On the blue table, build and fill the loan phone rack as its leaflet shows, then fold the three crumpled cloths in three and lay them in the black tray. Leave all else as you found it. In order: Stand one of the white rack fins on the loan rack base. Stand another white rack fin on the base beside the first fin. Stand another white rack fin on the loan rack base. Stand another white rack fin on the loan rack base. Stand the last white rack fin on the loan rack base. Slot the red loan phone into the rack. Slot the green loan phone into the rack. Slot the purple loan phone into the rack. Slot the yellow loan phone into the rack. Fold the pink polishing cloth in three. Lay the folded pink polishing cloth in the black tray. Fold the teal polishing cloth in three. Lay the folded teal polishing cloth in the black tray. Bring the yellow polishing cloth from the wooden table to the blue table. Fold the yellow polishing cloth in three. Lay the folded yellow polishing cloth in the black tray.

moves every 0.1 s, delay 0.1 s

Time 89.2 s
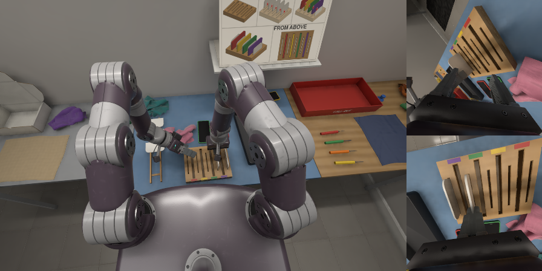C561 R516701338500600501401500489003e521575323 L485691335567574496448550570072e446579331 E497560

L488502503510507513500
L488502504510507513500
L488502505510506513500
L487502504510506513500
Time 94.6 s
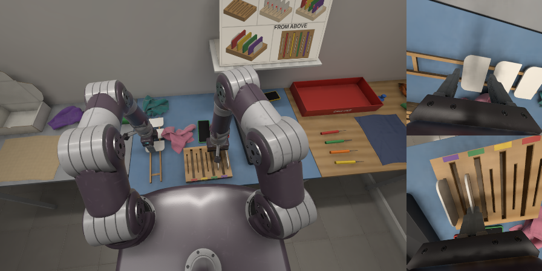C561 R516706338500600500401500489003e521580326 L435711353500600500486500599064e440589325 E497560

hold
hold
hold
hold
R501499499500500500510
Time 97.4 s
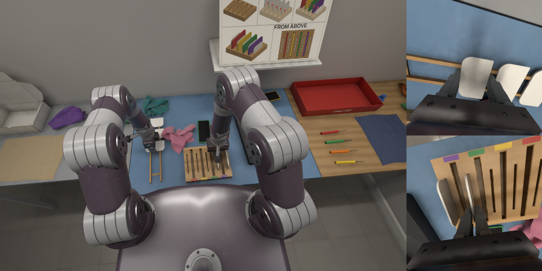C561 R517706338500600500401500489012e521580326 L435717353500600500486500599059e440594326 E497560

R500491499 L501488498
R501485499 L504482497502500500500
R500480499 L508478496505500500500
R499478499 L517479494510500500500
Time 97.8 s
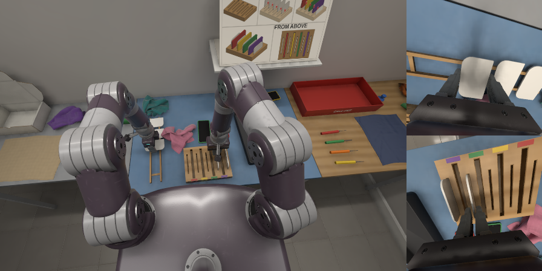C561 R517701338500600500401500489012e521576324 L436711352500600503486497599059e440590325 E497560

R497477499500500500503 L526482491514500501500e518480479
R494477498 L529483490516500501500
R491476497500500501503 L529484489516500501500
R489476498 L529485490515500500500
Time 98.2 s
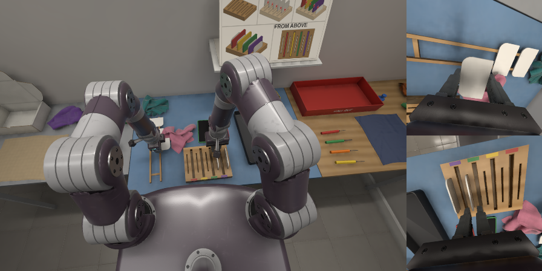C561 R514691338500600501401500489016e521567319 L446703349498597524486476596059e447580316 E497560

R489476498 L528486490513499498500
R488475498 L523490491506497494500
R488475498499500500503 L517494492499495490500
R489476497e500492494 L513496493493494488500e495500482
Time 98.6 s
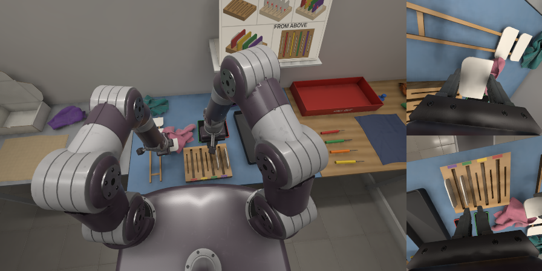C561 R509680337500600501401500489019e521559313 L457698345502593537481464591059e454576309 E497560

R489477498 L511497494490493487500
R491481497 L508497493490493488500
R494487499 L510499493489493487500
R498494500 L511498493489493487500
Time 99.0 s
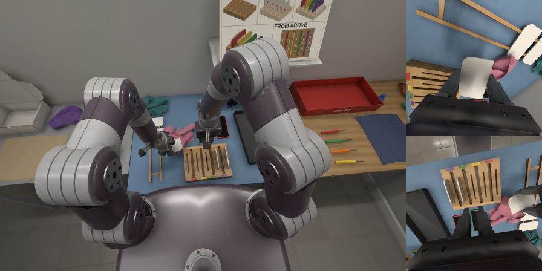C561 R505671337500600500401500489019e521552308 L462696343517595525466481592059e453573312 E497560

L511497493490493487500
R500499498 L511496493490493487500
L511496493490493486500
L512497493490493486500
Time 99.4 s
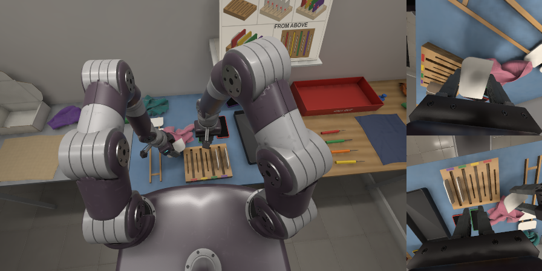C561 R504670337500600500401500489019e521552307 L467695339533593512455504589059e449572323 E497560

L512496494490493487500
L511496494490493487500
R501499499 L511496493490493487500
L511495493490492487500
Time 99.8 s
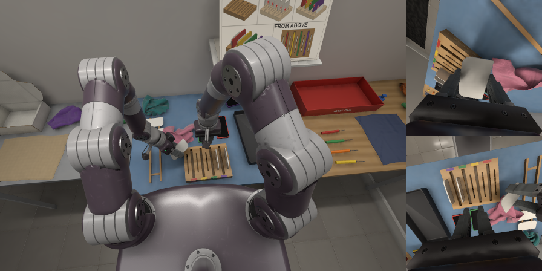C561 R504670337500600500401500489019e521552307 L472694337551586503449528581059e444574327 E497560

L512494494490493487500
L512495494490493486500
L511495494490493486500
L511494495490493487500
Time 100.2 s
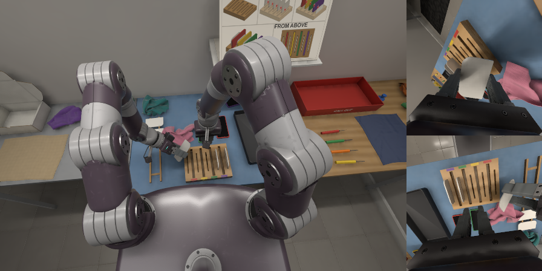C561 R504670337500600500401500489019e521552307 L477692334567574496448550569059e440578330 E497560

L511494495490493487500
L511494495490493487500
L511494495491493487500
L511494495491493487500
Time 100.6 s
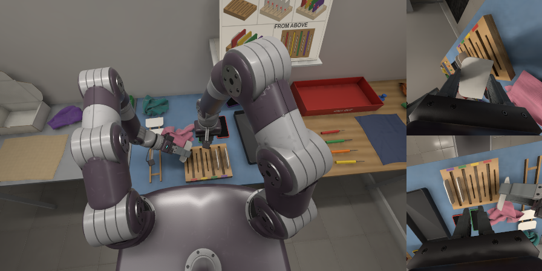C561 R504670337500600500401500489019e521552307 L482689332580559494453570554059e436585332 E497560

L511494495490492487500
L511494495490492487500
L511494495490493486500
L510494496490493486500
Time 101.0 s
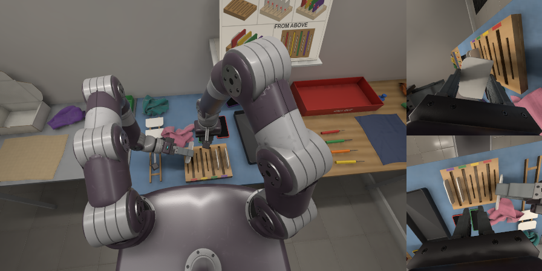C561 R504670337500600500401500489019e521552307 L487687330591541496463585537059e433593333 E497560

L510494496490493487500
L510494495490493487500
L510494496491493487500
L510494496490492487500
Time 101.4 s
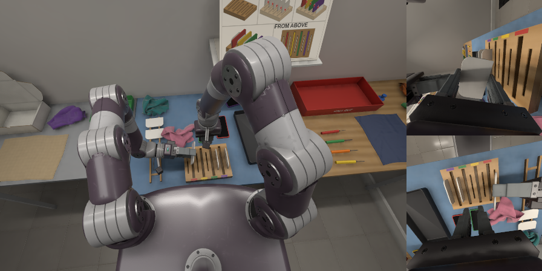C561 R504670337500600500401500489019e521552307 L491685329598522501478596519059e432602334 E497560

L510494496490493487500
L511494497491494488500
L514495498492494490500
L521496500495496493500
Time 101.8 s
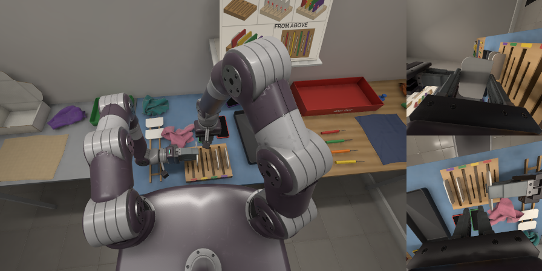C561 R504670337500600500401500489019e521552307 L495682328600504509495600503059e434611335 E497560

L527498501498498497500
L524499502
L517499501
L509499500
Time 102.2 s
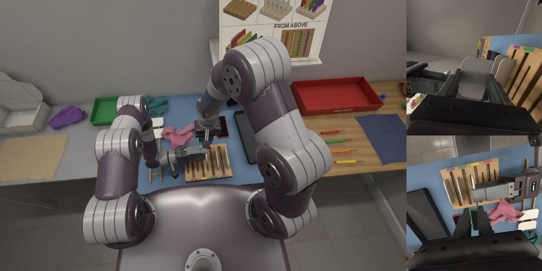C561 R504670337500600500401500489019e520552307 L505682329599500512500600500059e444614336 E497560

hold
hold
hold
R501503499
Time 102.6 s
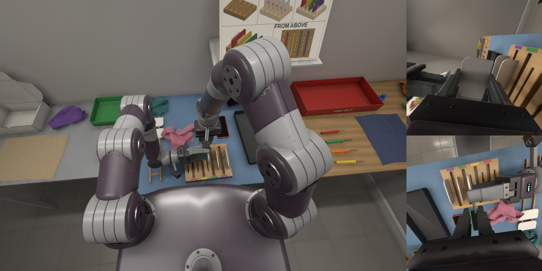C561 R504670337500600500401500489019e521552307 L506682329599500512500600500059e448614337 E497560

R501506499
R501509499
R500512499500500500495
R500514499
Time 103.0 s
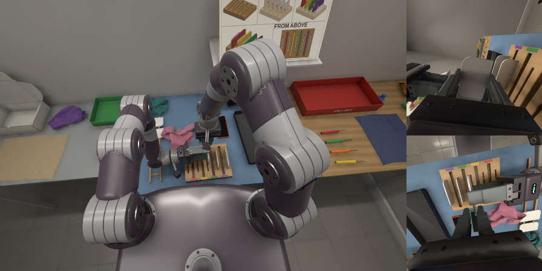C561 R505673337500600500401500489016e520553308 L506682329599501512499600500059e447614337 E497560

R500513499
R501510499
R501507499
R501504499
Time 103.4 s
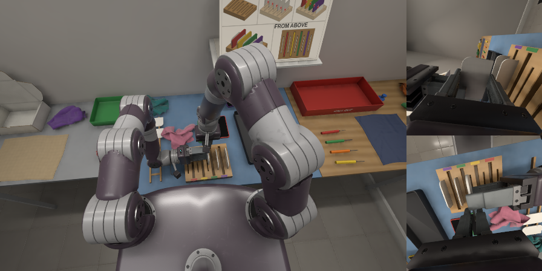C561 R505679337500600500401500489014e518557311 L506682329599501512499600500059e447614336 E497560

R500500499501500500497
R500499499
hold
hold
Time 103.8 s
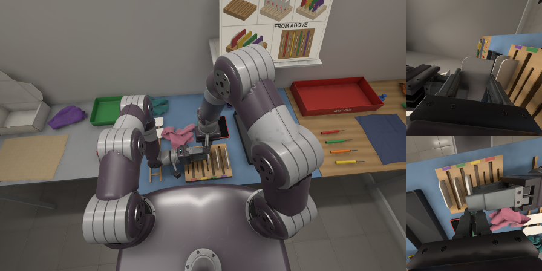C561 R505680337500600500401500489014e518558312 L506682329599501512499600500059e447614337 E497560

hold
hold
hold
R500499499500500500489
hold
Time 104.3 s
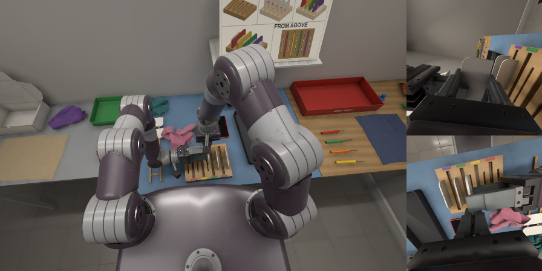C561 R504680337500600500401500489003e518558312 L506682329599501512499600500059e447614336 E497560

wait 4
L500499499500500499513
hold
hold
hold
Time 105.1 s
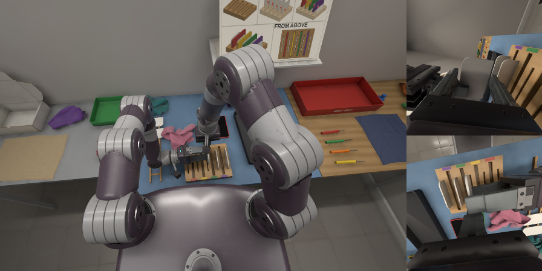C561 R504680337500600500401500489003e518558312 L506682329599500512500600500072e447614336 E497560

hold
hold
L496500499
L490500498
L483499497
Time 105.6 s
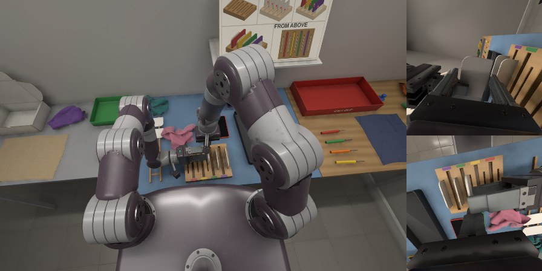C561 R504679337500600500401500489003e518558312 L505682329599500512500600500072e446615336 E497560

L477499496501500501500
L478500497503502504500
R501501499 L482501499505504506500
R501507499 L487503502507505509500
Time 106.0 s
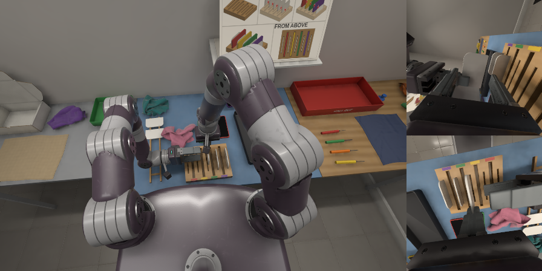C561 R505680337500600500401500489003e518558312 L496682328599503510497600503072e436613335 E497560

R501512500 L490503505509506512500
R501517500 L491503505510507513500
R501520499 L492504505510508513500
R501520499 L492504505510507513500
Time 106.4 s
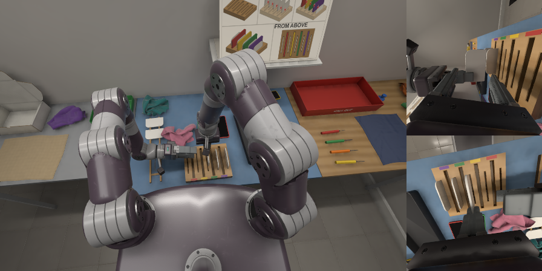C561 R505686337500600500401500489003e516562315 L491684330598519503481597518072e432605334 E497560

R500520499 L491503505510507513500
R500520499 L491503505510507513500
R501519499 L491503505510507513500
R501514499 L491503505510507513500
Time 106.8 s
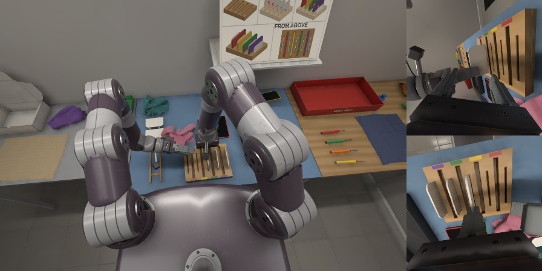C561 R505695337500600500401500489003e514570319 L487686333593538497466587535072e432596334 E497560

R501509499 L491504506509507513500
R501504499 L490503506509507513500
L490503506510507513500
L490503506510507513500
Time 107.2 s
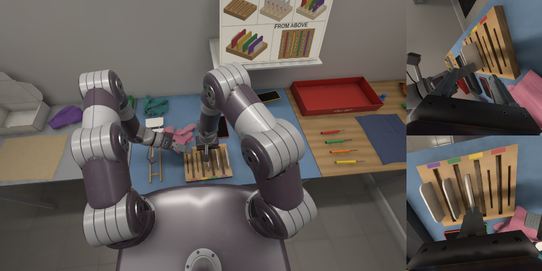C561 R505699337500600500401500489003e513574321 L482687336583555494455573551072e435587332 E497560

L490503506510507513500
L490503507510507513500
L490502507510507513500
L489502507510507514500
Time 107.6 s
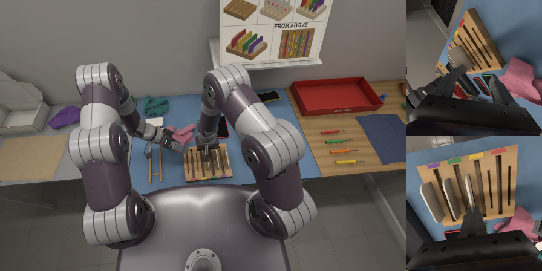C561 R505699337500600500401500489003e513574321 L477689339570571496449554566072e438580330 E497560

L489502506510507513500
L489503507510507513500
L490503507510507513500
L490502507510507513500
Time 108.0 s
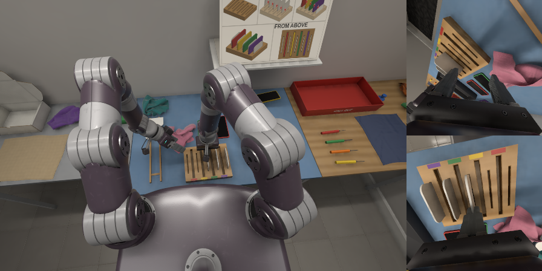C561 R505699337500600500401500489003e513574321 L472691343555584501448533579072e441574328 E497560

L489501507510506513500
L489501508510506513500
L489501508510507513500
L489501508510507513500
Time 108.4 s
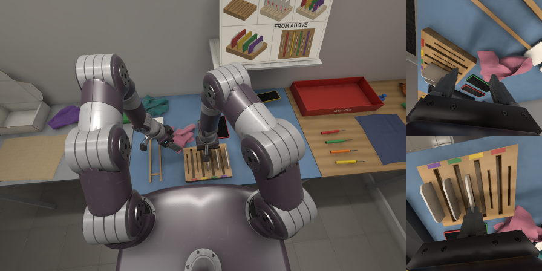C561 R505699337500600500401500489003e513574321 L467692347538592510453510587072e445571326 E497560

L489501508510507513500
L489500508510507514500
L489500508510507514500
L489500508510507513500
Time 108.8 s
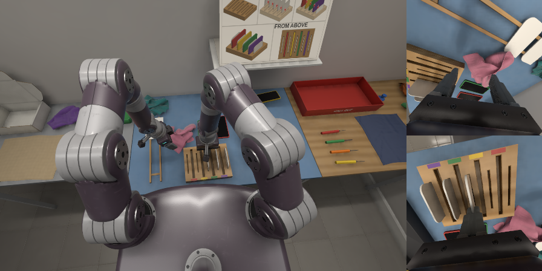C561 R505699337500600500401500489003e513574321 L462693351521595521463488592072e449570321 E497560

L489500508510506513500
L489500507510506513500
L489500507509507513500
L487502508506506511500
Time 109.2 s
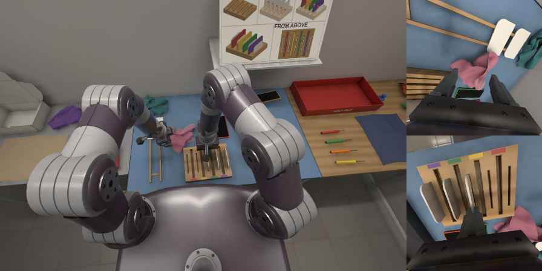C561 R505699337500600500401500489003e513574321 L457693355506594534476468592072e452574307 E497560

L484503510502505509497
L483504511497503505500
L484505511493501501500
L484505510491500500500
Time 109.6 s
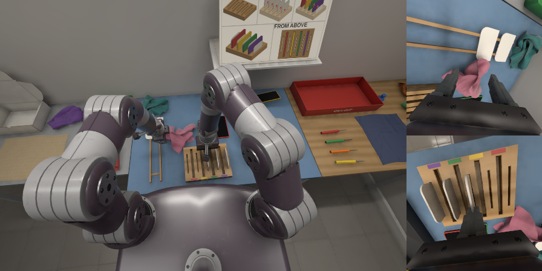C561 R505699337500600500401500489003e513574321 L450695360499594534486466593069e451579305 E497560

L486504508492500500500
L493502504
hold
hold
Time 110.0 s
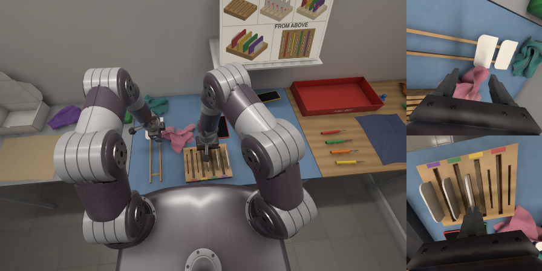C561 R505699336500600500401500489003e513574320 L446697362499597525486475596069e448576321 E497560

hold
hold
hold
L496500502498500500497e497503503
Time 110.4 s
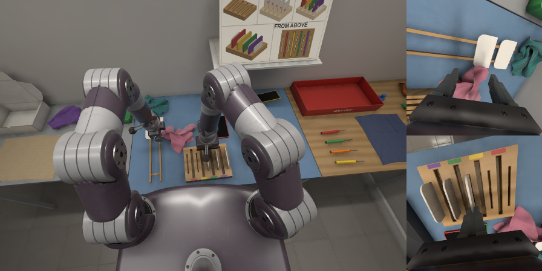C561 R505699337500600500401500489003e513574321 L445697363499597526486474596069e447576321 E497560

R500499499e499499504 L484504509491500500500e489511509
L474509517485500499500
L475511519481500496500
L480512518485501495500
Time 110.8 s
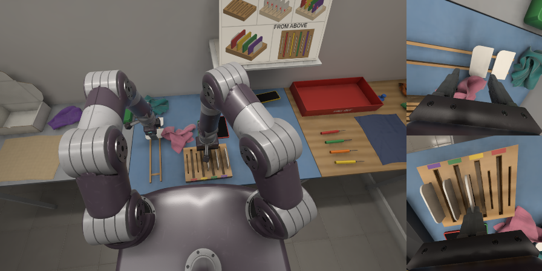C561 R505700337500600500401500489003e512575322 L437700368498599512485488598066e444581325 E497560

L485518509492500499500
L494519503497500501497
L499515500499500501497
L501510499
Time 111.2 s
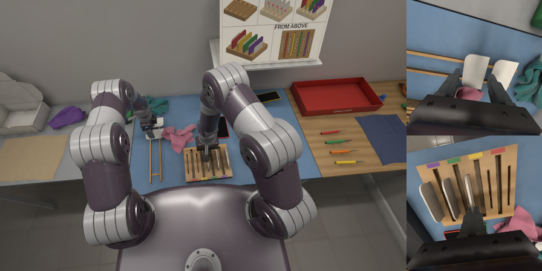C561 R505700336500600500401500489003e513574321 L432708371500600500486500599063e439593330 E497560

L500505499
hold
hold
hold
hold
